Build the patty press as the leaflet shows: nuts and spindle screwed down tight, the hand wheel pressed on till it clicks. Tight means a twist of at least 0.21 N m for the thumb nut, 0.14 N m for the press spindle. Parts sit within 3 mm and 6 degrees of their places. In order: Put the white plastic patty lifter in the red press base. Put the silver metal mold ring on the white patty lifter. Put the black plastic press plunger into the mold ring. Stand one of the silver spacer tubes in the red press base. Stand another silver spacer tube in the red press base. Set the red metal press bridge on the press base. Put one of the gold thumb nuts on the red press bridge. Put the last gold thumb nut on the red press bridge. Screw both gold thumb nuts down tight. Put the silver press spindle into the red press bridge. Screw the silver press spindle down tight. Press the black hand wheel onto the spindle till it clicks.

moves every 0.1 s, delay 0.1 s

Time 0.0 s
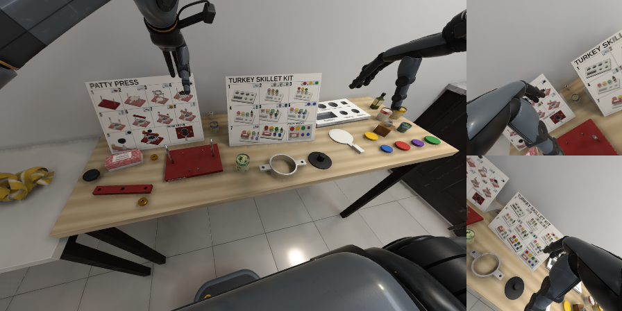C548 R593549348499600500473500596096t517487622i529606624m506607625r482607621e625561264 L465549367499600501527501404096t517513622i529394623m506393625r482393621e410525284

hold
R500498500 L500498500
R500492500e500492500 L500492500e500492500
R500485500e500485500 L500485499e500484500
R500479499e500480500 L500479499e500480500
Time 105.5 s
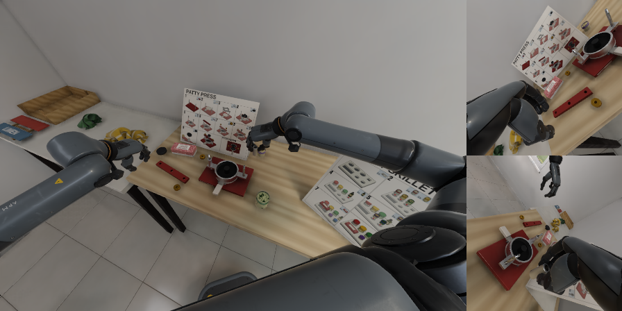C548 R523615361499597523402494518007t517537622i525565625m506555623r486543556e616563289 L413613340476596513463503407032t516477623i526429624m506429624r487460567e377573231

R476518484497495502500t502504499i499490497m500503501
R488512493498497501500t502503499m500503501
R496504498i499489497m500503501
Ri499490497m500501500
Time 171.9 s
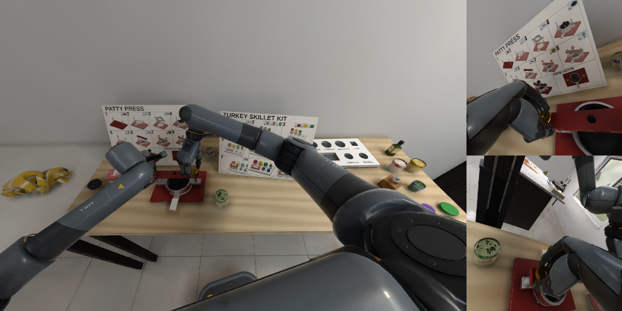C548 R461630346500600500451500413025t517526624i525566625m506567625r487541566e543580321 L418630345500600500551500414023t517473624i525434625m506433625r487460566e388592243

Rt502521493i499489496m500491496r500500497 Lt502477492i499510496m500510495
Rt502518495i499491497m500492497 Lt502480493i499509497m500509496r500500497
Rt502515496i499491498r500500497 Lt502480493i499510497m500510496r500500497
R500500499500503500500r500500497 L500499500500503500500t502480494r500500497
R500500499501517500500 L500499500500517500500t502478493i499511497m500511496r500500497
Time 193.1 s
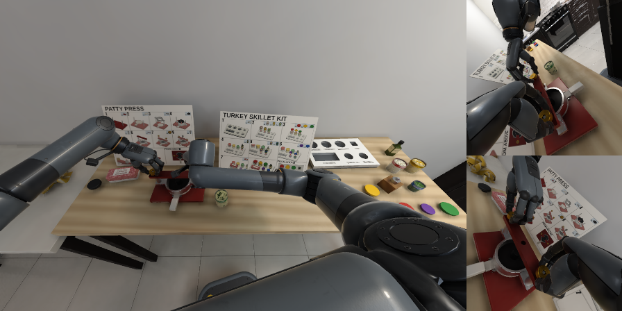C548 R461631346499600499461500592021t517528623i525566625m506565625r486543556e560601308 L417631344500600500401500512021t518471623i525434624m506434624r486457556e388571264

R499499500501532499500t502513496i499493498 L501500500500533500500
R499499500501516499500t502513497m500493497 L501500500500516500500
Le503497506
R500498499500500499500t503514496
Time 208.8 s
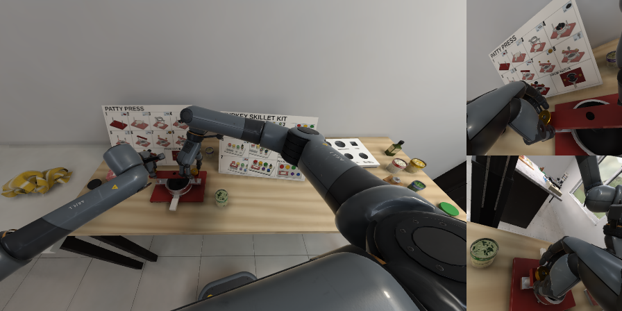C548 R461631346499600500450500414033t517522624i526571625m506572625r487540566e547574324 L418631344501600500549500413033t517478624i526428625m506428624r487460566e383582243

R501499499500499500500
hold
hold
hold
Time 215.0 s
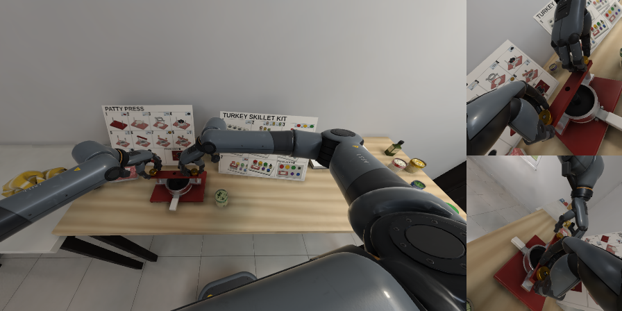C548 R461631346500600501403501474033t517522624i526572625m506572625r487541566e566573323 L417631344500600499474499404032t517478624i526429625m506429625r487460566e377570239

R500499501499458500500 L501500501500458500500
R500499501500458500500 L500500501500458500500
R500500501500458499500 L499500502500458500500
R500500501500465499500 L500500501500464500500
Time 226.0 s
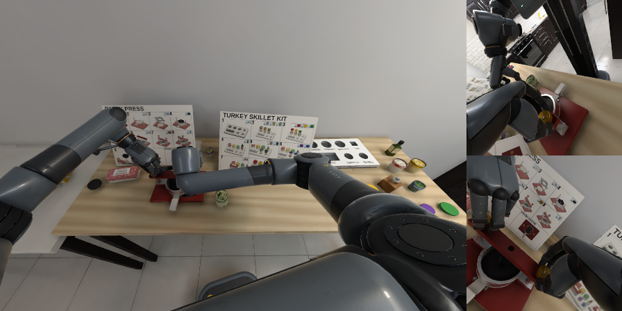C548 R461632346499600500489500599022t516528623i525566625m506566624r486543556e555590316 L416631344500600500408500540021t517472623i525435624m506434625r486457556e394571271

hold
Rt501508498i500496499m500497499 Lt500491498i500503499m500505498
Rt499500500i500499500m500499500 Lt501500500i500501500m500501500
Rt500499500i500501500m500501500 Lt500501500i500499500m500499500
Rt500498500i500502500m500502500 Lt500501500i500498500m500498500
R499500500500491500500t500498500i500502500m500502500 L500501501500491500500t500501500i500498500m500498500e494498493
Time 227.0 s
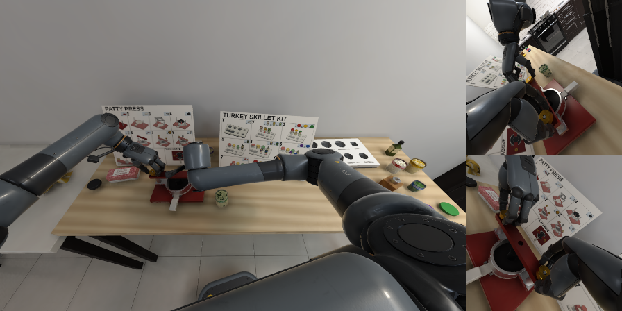C548 R461632346501600500450500587032t516523623i526573625m506571624r486543556e563587317 L417632344499600499400499500030t517476624i526430624m506429625r486457556e388571264

R500500498500458501500 L500499500500459499500i500500501m500499500r500502504e480490464
R499500495499458501500i500494499 L500499499500459499500r500503506
R498500492499457500500i499491499 L500499498500458499500i500498500r500502507
R496500488499456500500i499489498 L499498496501459499500m500501500r500501505
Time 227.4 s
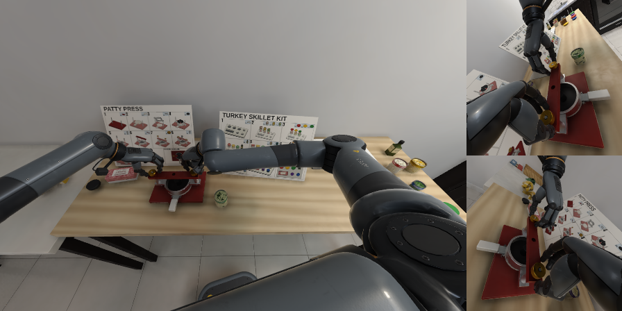C548 R462632348501600502406500535036t516522623i527580626m506571624r486543556e572573319 L417632344499600498424498435033t516479624i526430625m506428625r487460562e378566244

R496500483498457500500i499487498 L500498494501460499500e494501478
R497500481498457500500i499487498 L501498493501460499500e499516482
R498500482498456500500i499489498 L502497495501459500500r500500501e502522487
R501500485499455499500i500496499r500500501 L502497497501459500500
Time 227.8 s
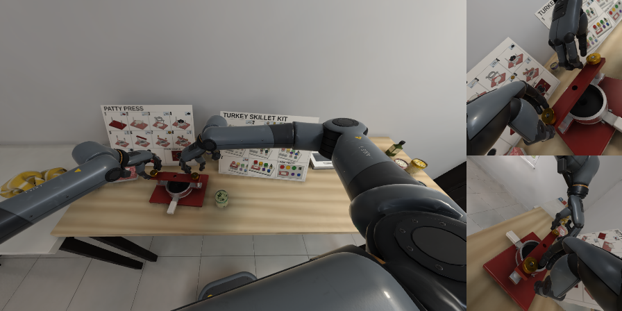C548 R461632346500600500402500482030t516522623i525566623m506571624r486543556e569567323 L417632343500600498468499405033t517478624i526429624m506429625r487460565e377568238

R502499499500457500500i500501500 L502499501501459500500r500500501
R501501503499458500500i500501500 L501501504500458500500r500500501
R502502504499458499500 L501501504499458500500
R504501502500466499500i500498500 L502500502500466501500r500500501
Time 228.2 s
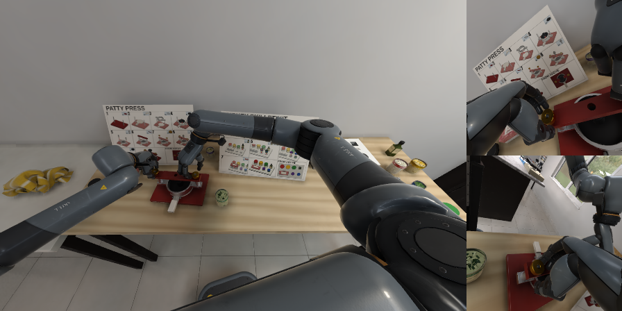C548 R461631346499600500432499426032t516522623i526572624m506571624r486543557e555569325 L418631344501600500530499405033t517478624i526428624m506429625r487460566e381579240

R505500500501483499500 L502498500500483501500
L502498500500495501500
Ri499493500
R503502503500500499500
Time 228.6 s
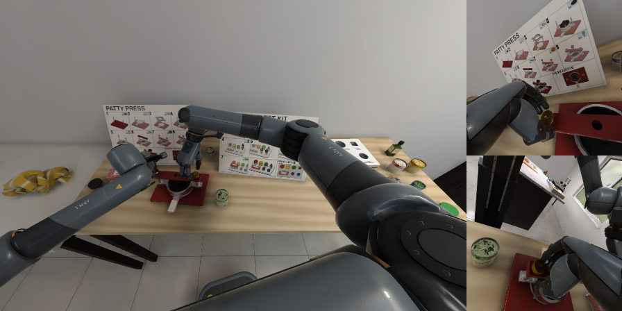C548 R461631346499600500451499413034t516522623i526576625m506571624r486543557e545569326 L418631345500600500551500414033t517478624i526428624m506429625r487460567e384585245

Ri499491499
Ri499490499 L499500500
R502502503501500500500i499489498 L499500500
hold
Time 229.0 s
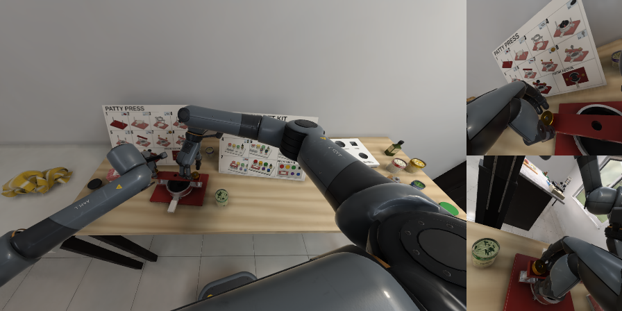C548 R461631345500600499451499413034t516522623i526575625m506571624r486543557e545569326 L418631345500600500551500414033t517479624i526428624m506429625r487460567e385585245

Ri499489498
Ri499489498
hold
Ri499489498 L501501502
Ri499488498 Lt500498500
Ri499488497
hold
Ri499488497
Rt501502500i499493498m500498500r500498510 Li500501501m500503500
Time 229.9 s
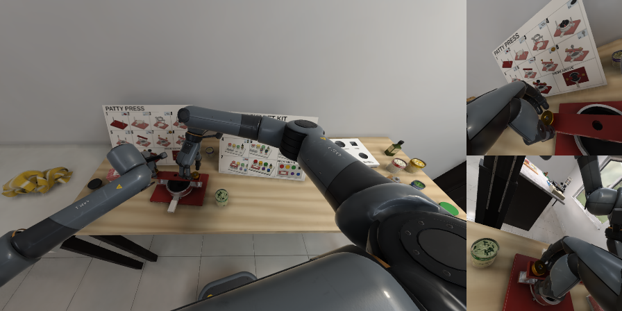C548 R461631345499600499452499412033t516522623i526573625m506571624r486543557e545569326 L418631345500600500551500414033t517478624i526428624m506429625r487460567e385585245

Rt501504500i500498500m500496500 Lt500499500i500504501m500505500
Rt501504500i500499500m500495500 Li500505500m500505500
Rt500504500i500500501m500495500r500500502 Lm500502500
R502501504t500504500i500499500 Lt501491499i500504499m500502499r500500499
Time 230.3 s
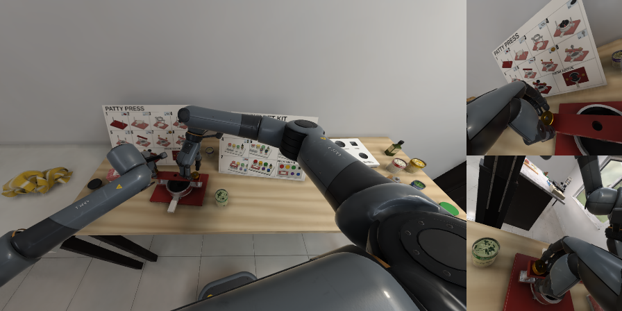C548 R461631345499600499452499412029t517526623i526576625m506567624r487541567e544569325 L418631345500600500551500414029t516479624i525432625m506433625r487460567e384585245

Rt500501500i500497500m500499500 Lt502479495i499508498m500507497r500500497
Rt501510497i499491498m500496498r500500498 Lt504468490i499513496m500512495
Rt502520493i499485497m500491496r500500497 Lt504469489r500500497
Rt503528488i498480495m500487494r500500497 Lt504472491i499513496m500508497r500500497
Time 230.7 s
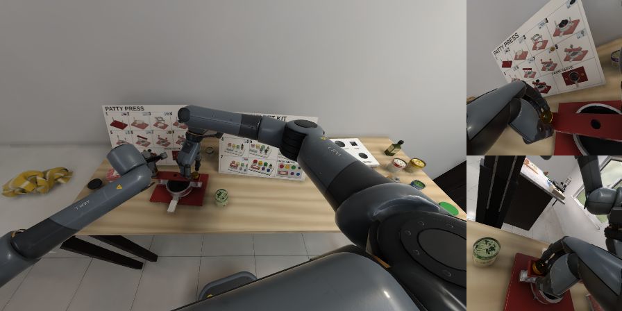C548 R461631346499600499452499412015t518536621i526576625m506561622r487541565e544569326 L418631345500600500551500414020t516474623i525436624m506439622r487460564e384585245

Rt503521491m500491496r500500497 Lt504475492i499512496m500506498r500500497
Ri498479495m500494498r500500497 Lt504478494i499511497m500505499r500500497
Rt504516494m500498500r500500497 L499500503500499500500t503480494i499508498m500503499r500500497
Rt504514495i498481496m500499501r500500497 Lt503483495i499507498m500502499
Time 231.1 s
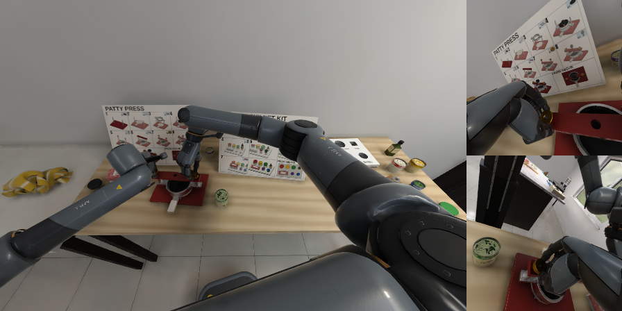C548 R461631346499600499452499412007t516540620i526576625m506551619r487541561e544569326 L418631345500600500551500414020t516475623i525436624m506439623r487460560e384585245

Rt503511496i499482497m500501501r500500497 L499500503500500500500t503485496i500506498m500501499r500499498
Rt503508498i499484498m500503502 Lt503486497m500501500r500499498
Rt503504499i499486498m500504502r500501498
Rt502501500i499488498m500505502r500501498 Lt503484496r500499499
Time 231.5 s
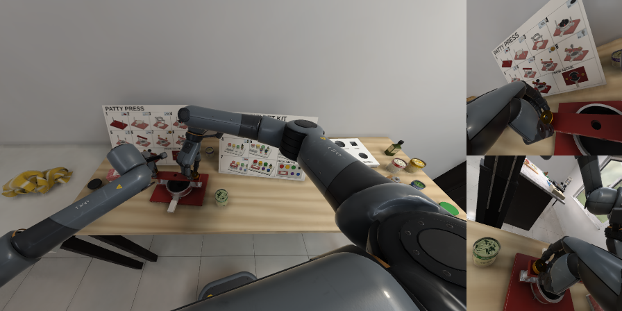C548 R461631346499600499452499412010t517539621i526576625m506554621r487541558e544569326 L418631345500600500551500414021t516475624i525436624m506439623r487459557e384585245

Rt502499500i499490498m500505502
Rt501499500i499492498r500501499 Lt502486497
R503502501i500497500m500499500 L500500502t501494499i500502500m500501500
R504502499t500501500i500501500m500497499r500500501 L501500502t500501500i500499500m500499500r500501500
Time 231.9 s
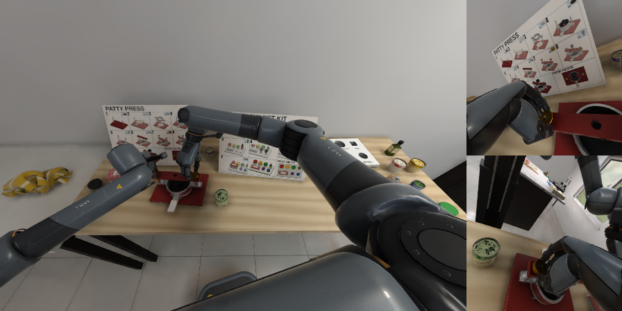C548 R461631346499600499452499412014t517536621i526576625m506558623r487542557e544569326 L418631345500600500551500414021t516475623i525436624m506439623r487458557e384585245

R504502497t500501500m500499499r500499501 L502499502t500501500i500499500
R505502496t500500499i500502500m500501499 L503499501t500501500i500498500m500498500
R505501496t500499499i500503500 Lt501501500i500497500m500497500
Rt501498500i500504500m500504500 Lt501501500m500497500
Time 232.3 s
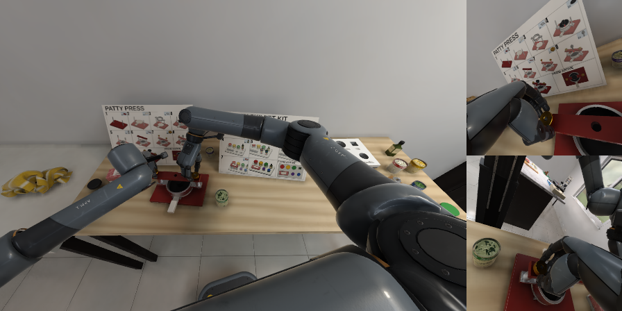C548 R462632344499600500452500413016t516534621i526578625m506557621r487541558e547569325 L419631344501600500551499414027t515479624i525434624m506437623r487459557e385585244

Ri500502500
Rt501499500i500499500m500504501
Ri500497500m500503501
R504501498i500496500
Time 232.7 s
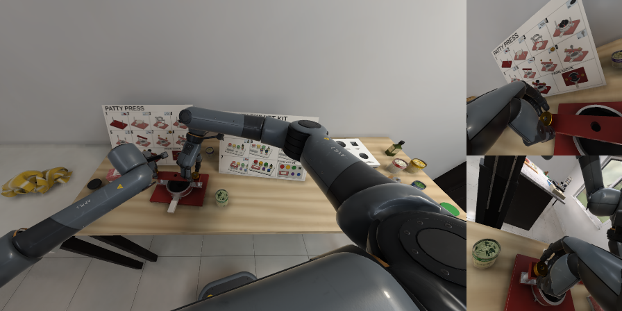C548 R462632344499600500452499413022t517532622i526579625m506561622r487541558e547569325 L419631345500600500551500414030t516480624i525432624m506435623r487459557e385585244

Ri500495500 L502499499t500499500m500499500r500500501
Rt501502500i500495501m500499500 L503498498t500498500i500499500m500497501r500501504
Rm500498500 L502498497m500496501r500501505
Ri500498500 Lt501498500r500501506
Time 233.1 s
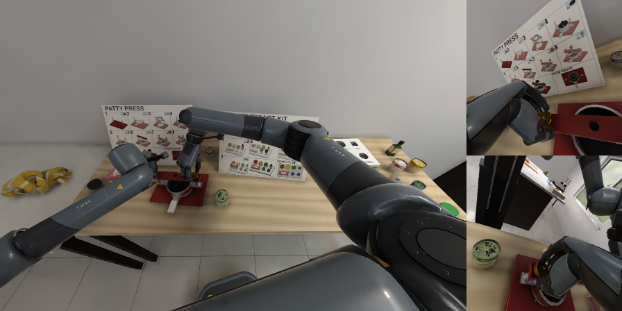C548 R462632344499600500452499413020t516532622i526574626m506562622r487541558e547569325 L419631344501600500551500414030t516479624i525432624m506433624r487460559e385585244

Ri500498499m500498499 Li500499501r500500505
Rt501503499i500498499m500497499 L502499500m500499500r500500504
Rt501496501i500495499m500502502r500499509 Lt500496500i500501500m500502500r500500503
Rt501505499i499491498m500500501r500499508 Lt500494500i499505500m500504501
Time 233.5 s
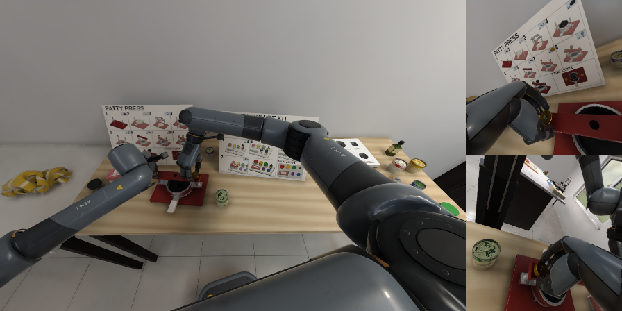C548 R462632344499600500452499413020t516531622i526574625m506562622r487541558e547569325 L419631344501600500551500414030t517477624i526430625m506431624r487460565e385585244

Rt502515496i499487497m500495499r500500504 Lt500497500
Rt503526491i499484496m500490496r500500497 Lt500496499i500501500m500500499
Rt504524491r500500497 Lt501487496i500505498m500503497r500499498
Rt504522492r500500497 Lt502479494i499509497m500507496r500500497
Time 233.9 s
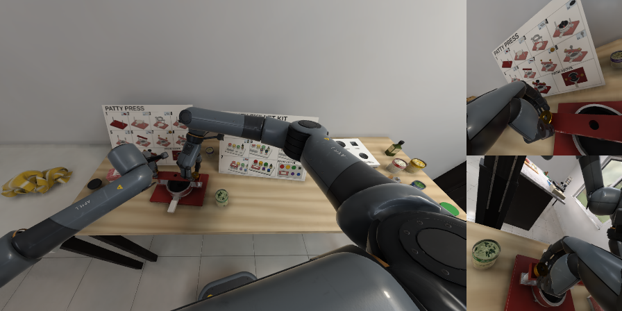C548 R462632343499600500452499412017t515533622i526571625m506561623r487540563e547569325 L419631344500600500551500414025t517475624i525433625m506434624r487460566e385585244

Rt504519493m500492497r500500497 Lt503477493i499509497m500508497
Rt504517494i499486497m500493497 Lt503475492i499511497m500509497r500500497
Rt504516495i499487497m500494498r500501497 Li499511496r500500497
R504501500501503499500t505518494m500493497e504496501 L501499500500502500500t504471490i499514496m500511496r500500497
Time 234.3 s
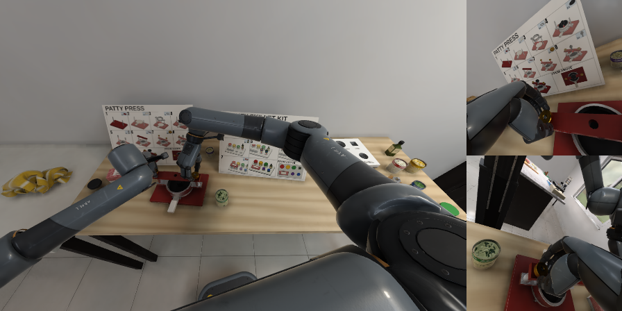C548 R462632343499600500452499412017t515533622i526571625m506561623r487541559e547569325 L419631344501600500551500414022t516473623i525434624m506435623r487460562e385585244

R504501499500515499500t505520493i499485497m500492497e517497501 L501498500501514500500t505468488i499516495m500512495r500500497
R504501498500527499500t505521493m500491497r500501499e531500500 L501498500501528501500m500513495
R504501497500533500500e536500499 L502498500501533501500r500499497
R504501497500535500500r500501499 L502498499501534500500t504470489m500512496
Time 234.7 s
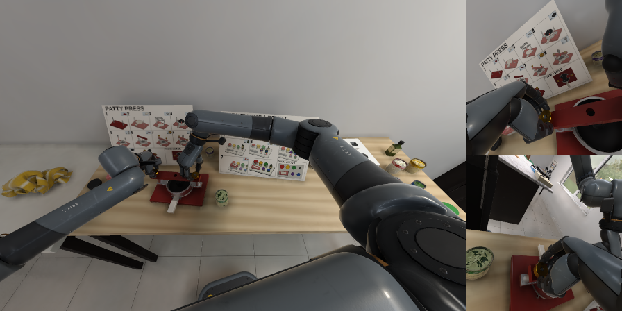C548 R462632343500600500426500433017t514532623i526571625m506560623r487542557e557568325 L419631344500600500520500402021t516472623i525434624m506436623r487460559e381579240

R503501497500535500500t506520493i499487496m500493497 L502498499501535500500t504471490i499515496m500511496
R503502497500534500500t508519494i499487496m500493497 L502498499501532500500t504473491i499514496r500499499
R501500500500493500500t511519494m500493497 L501500500500492500500t503474491
R500499503t513520494i499485497 Lt503475491i499515495r500499499
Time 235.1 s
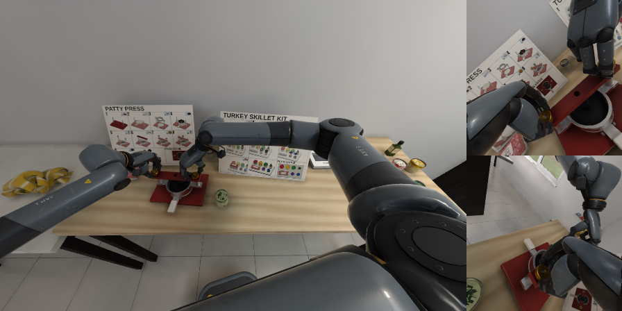C548 R463632343501600500407501463022t511530623i526574625m506564624r486543557e566567325 L419631344500600500484500401021t517471623i525433625m506434624r487458557e378573238

Rt508519494m500490496
hold
hold
R501500496t502513496i499492498m500495498 Lt504475492i499512496m500510496r500499500
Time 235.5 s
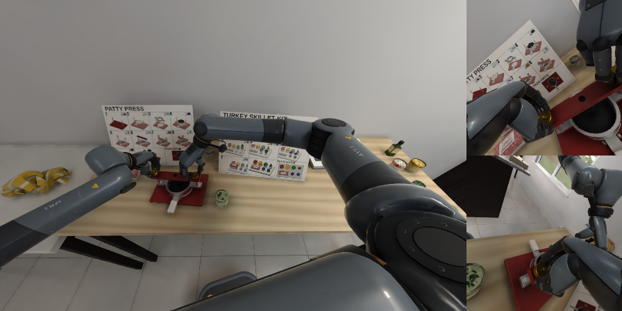C548 R462632343501600500415501448019t518530623i526570625m506561623r486543557e562568325 L419631344500600500500500400021t516472623i525435624m506435624r487458556e379576238

R502500494t501504499i500498499m500499499 Lt504477492m500509496
R502500493t501500500i500501500m500501500 Lt504478493i499511497
R502501492t501499500i500502500m500501500 Lm500508497
Rt501499500i500503500m500502500 Lt503477493
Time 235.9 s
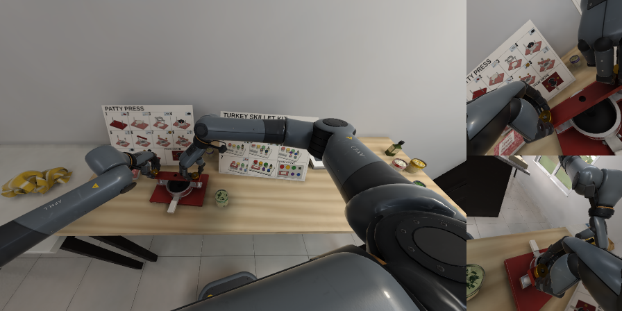C548 R462632342501600500414501448022t517528624i526570625m506563623r486543557e563568325 L419632344500600500500500400021t517473624i525435624m506436623r486457556e379576238

Rt501500499i500503500 Lm500509497
Rt502500499m500501499
Ri500500501m500500499
Ri500498500
